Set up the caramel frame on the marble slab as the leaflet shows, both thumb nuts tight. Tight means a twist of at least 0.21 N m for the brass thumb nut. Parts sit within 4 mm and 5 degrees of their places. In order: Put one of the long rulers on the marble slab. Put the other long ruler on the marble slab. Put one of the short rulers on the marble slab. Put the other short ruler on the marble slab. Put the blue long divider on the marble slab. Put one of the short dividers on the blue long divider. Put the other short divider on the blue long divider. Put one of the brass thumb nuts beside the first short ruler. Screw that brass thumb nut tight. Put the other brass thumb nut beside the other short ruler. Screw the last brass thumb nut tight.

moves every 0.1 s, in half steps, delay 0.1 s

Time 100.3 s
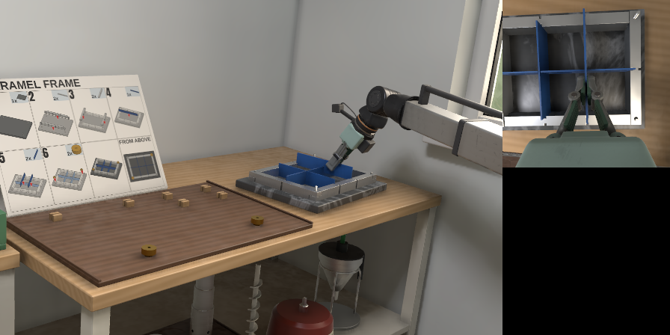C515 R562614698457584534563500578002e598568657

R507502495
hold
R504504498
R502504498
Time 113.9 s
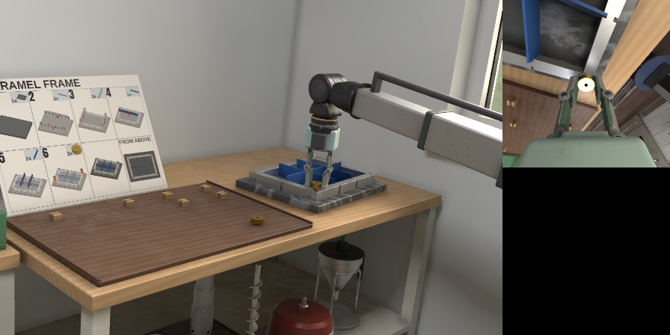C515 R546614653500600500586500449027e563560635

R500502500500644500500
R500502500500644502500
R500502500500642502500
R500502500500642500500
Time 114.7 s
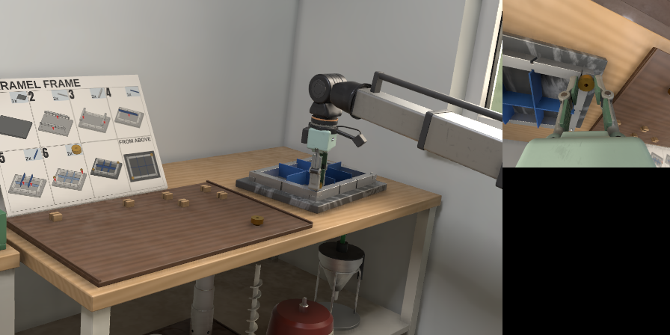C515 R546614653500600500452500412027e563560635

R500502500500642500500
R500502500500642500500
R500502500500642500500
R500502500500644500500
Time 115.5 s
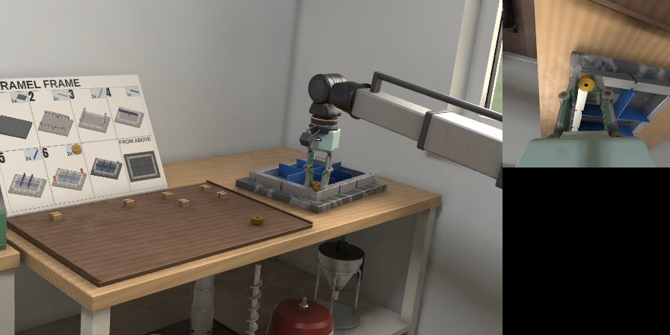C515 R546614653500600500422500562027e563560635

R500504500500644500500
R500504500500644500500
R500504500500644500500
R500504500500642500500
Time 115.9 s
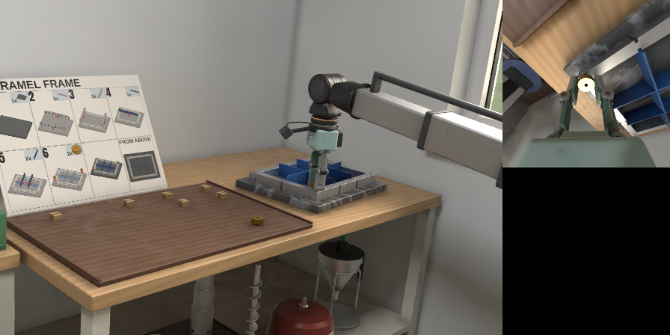C515 R546614653500600500482500598027e563560635

R500504500500636500500
R500504500500598500500
hold
hold
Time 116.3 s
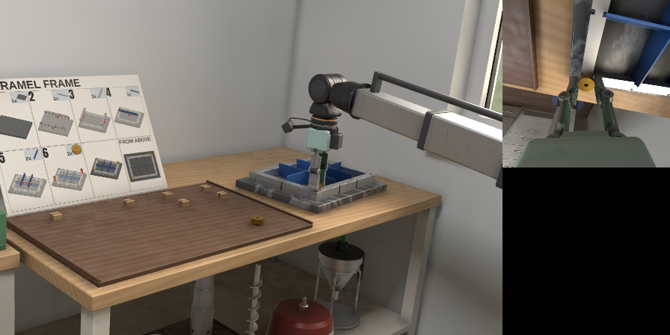C515 R546614653500600500549500587027e563560635

hold
hold
R500504500500500500500
hold
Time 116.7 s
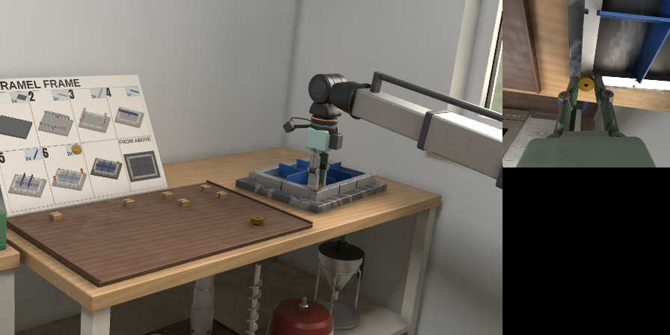C515 R546614653500600500553500585027e563560635

R500500500
hold
hold
hold
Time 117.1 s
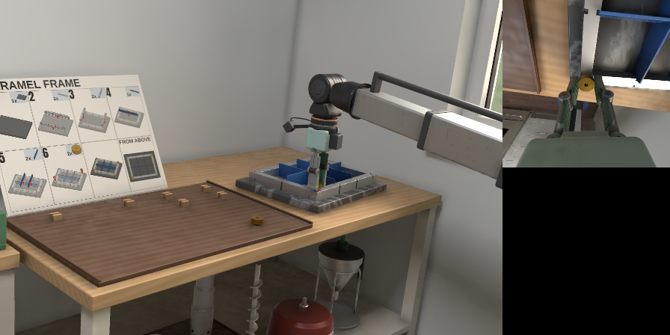C515 R546614653500600500553500585027e563560635

R500500500500500500510
R500500500500500500509
hold
hold
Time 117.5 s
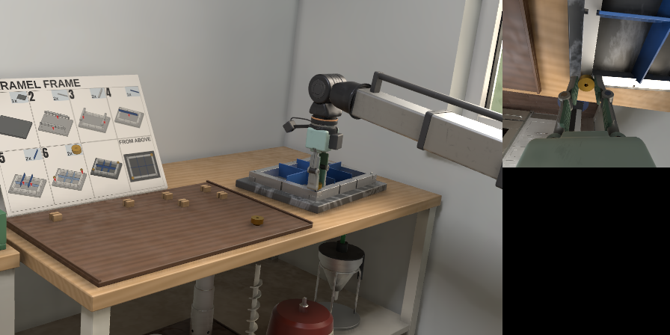C515 R546614653500600500553500585036e563560635

hold
hold
R500500500500482500500
R500502500500440500500
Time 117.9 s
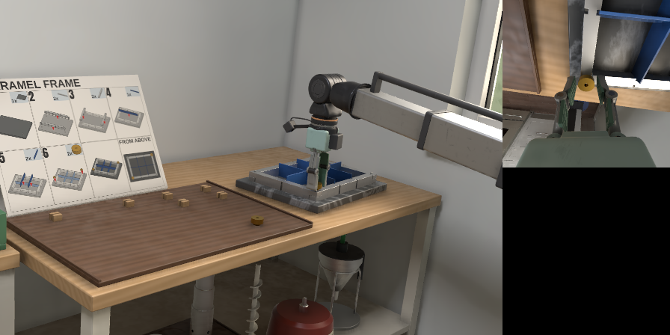C515 R546614653500600500553500585036e563560635

R500502500500398500500
R500502500500370500500
R500502500500360500500
R500500500500358500500
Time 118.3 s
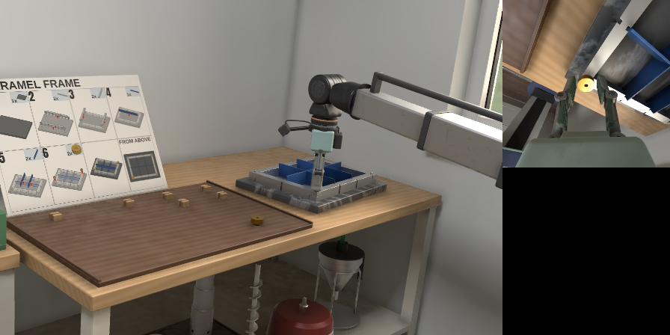C515 R546614653500600500490500599036e563560635

R500500500500358500500
R500500500500356500500
R500500500500356500500
R500500500500356500500
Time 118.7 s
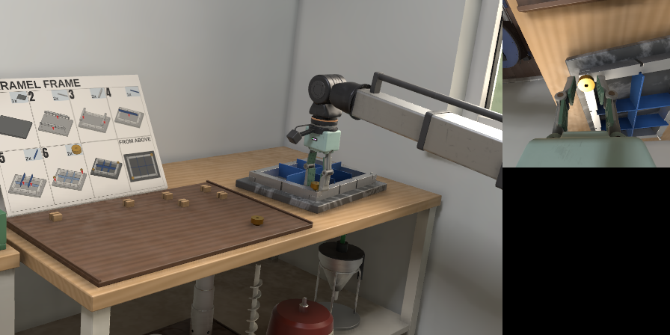C515 R546614653500600500427500568036e563560635

R500500500500356500500
R500500500500356500500
R500500500500356500500
R500500500500358500500
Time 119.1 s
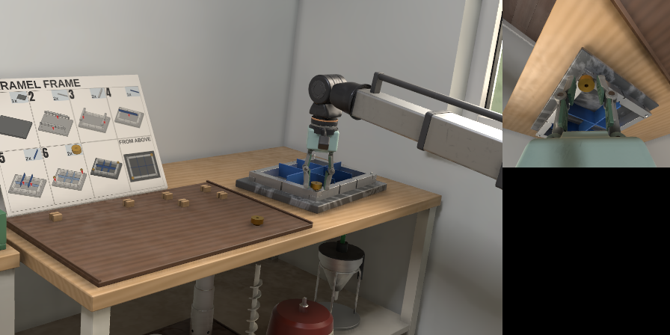C515 R546615653500600500400500493036e563560635

R500500500500358500500
R498500500500356500500
R498500500500356500500
R500500500500356500500
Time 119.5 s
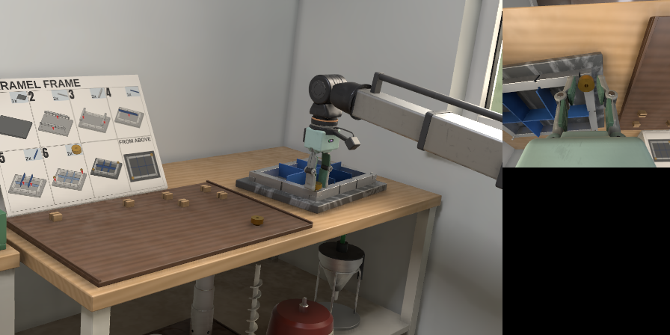C515 R546614653500600500446500416036e563560635

R500500500500356500500
R500498500500356500500
R500498500500356500500
R500500500500356500500
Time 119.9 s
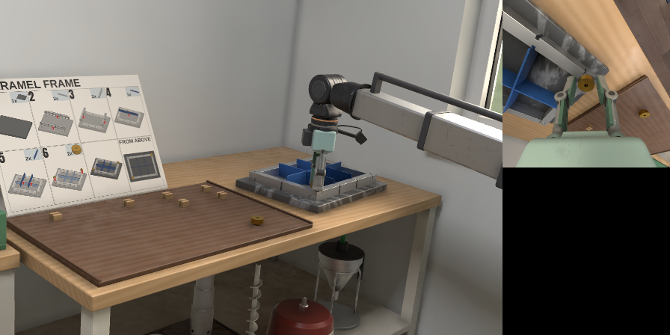C515 R546614653500600500525500403036e563560635

R500500500502356500500
R500500500502358500500
R500500500502358500500
R500500500500356500500
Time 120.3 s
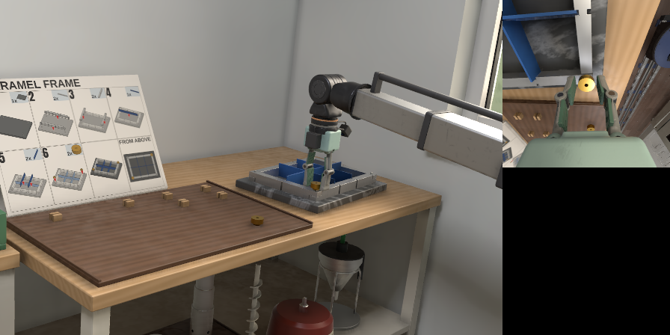C515 R546614653500600500582500443036e563560635

R500500500500356500500
R500500500500356500500
R500500500500374500500
R500500500500416500500
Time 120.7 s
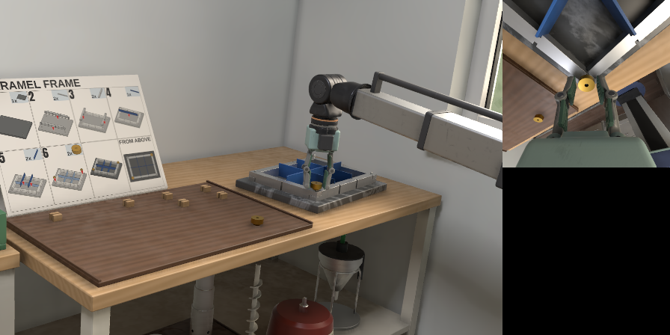C515 R546614653500600500595500530036e563560635

hold
R500500500500486500500
R500500500500496500464
hold
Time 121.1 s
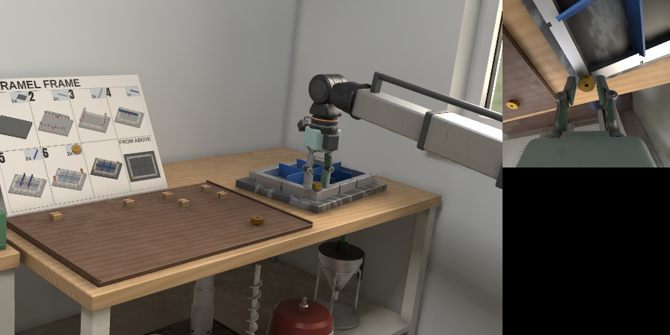C515 R546614653500600500588500547036e563560635

hold
hold
hold
hold
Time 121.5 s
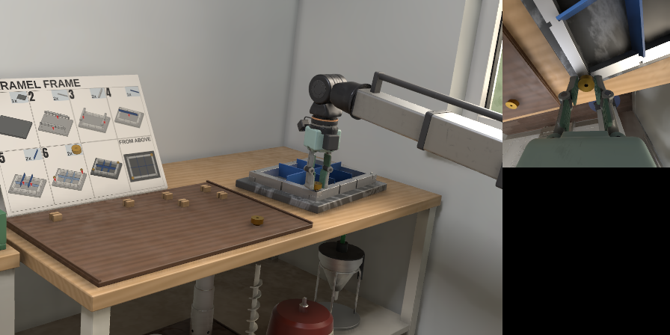C515 R546614653500600500588500547027e563560635

hold
hold
R500500498500546500500
R500500498500592500500
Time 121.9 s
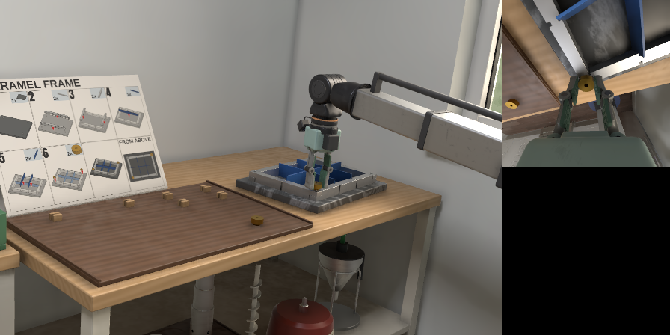C515 R546614653500600500590500543027e563560635

R500500498500628500500
R500500500500640500500
R500500500500642500500
R500500500500644500500
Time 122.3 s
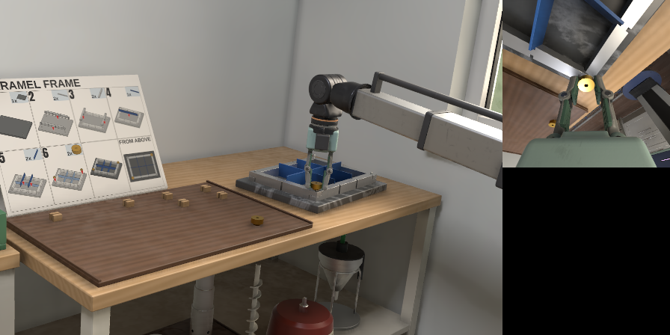C515 R546614653500600500595500470027e563560635

R500500500500644500500
R500500500500644500500
R498500500500644500500
R498500500500644500500
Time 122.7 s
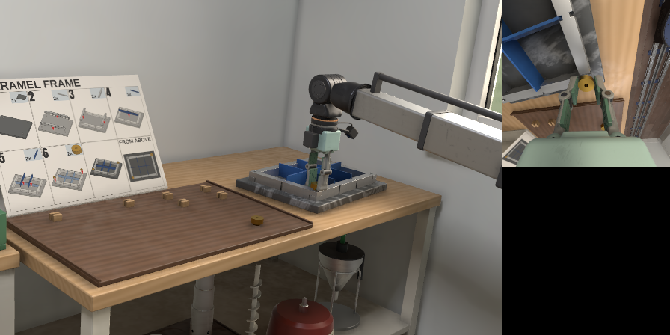C515 R546614653500600500551500414027e563560635

R498500500500644500500
R500500500500644500500
R500500500500644500500
R500500500500644502500
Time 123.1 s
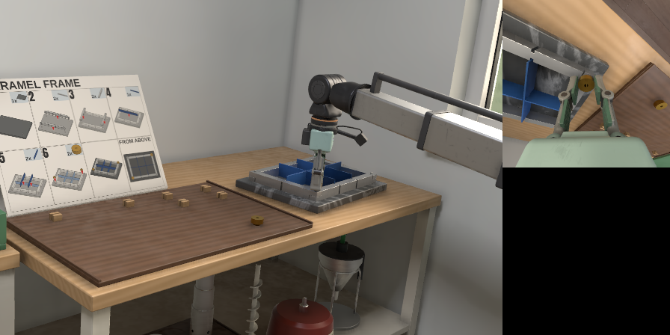C515 R546614653500600500462500407027e563560635

R500500500500644502500
R500500500500644500500
R500500500500644500500
R500500500500644500500
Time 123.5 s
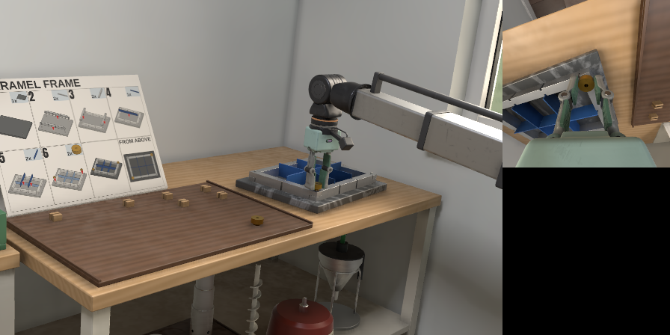C515 R546614653500600500406500465027e563560635

R500500500500644500500
R500500500500644500500
R500500500500644500500
R500500500500644500500
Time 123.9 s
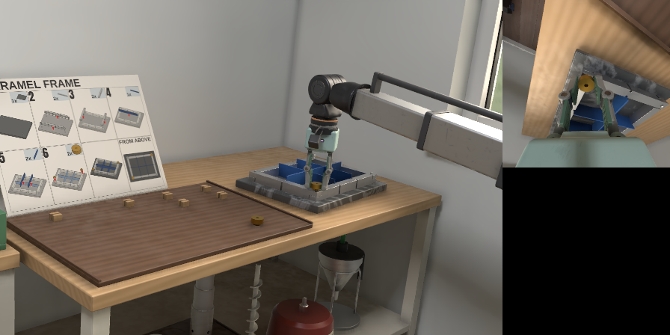C515 R546614653500600500411500545027e563560635

R500500500500644500500
R500500500500644500500
R500500500500644500500
R500500500500644500500
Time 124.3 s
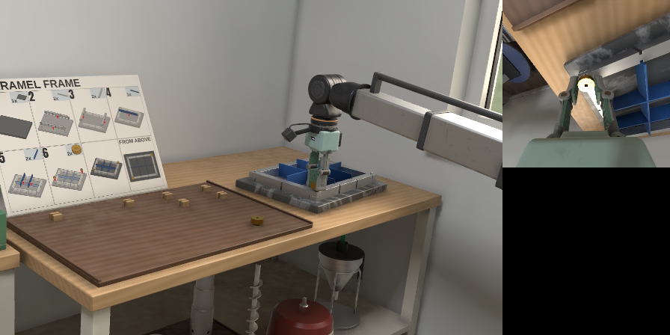C515 R546615653500600500472500596027e563560635

R500500500500644500500
R500500500500636500500
R500500500500598500500
R500500500500554500500
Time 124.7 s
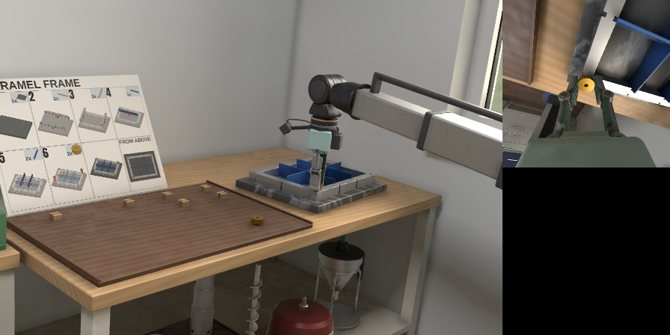C515 R546615653500600500546500589027e563560635

hold
hold
hold
hold
